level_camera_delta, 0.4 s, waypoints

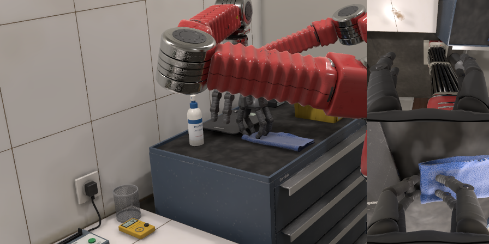R 188 612 1667, 4 100 -5, 70 -6 -71, 32, tips 18 -24 147, 18 24 146, -18 23 146, -18 -24 147. L 103 395 1254, 0 100 0, 66 0 75, 126, tips 18 74 147, 18 -74 147, -18 -74 147, -18 74 147. Camera 629, -3 32 95, 100 8 0

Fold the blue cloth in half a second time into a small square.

R503503498500500500492t500505500i500496501m500496501r500505500 L500500501
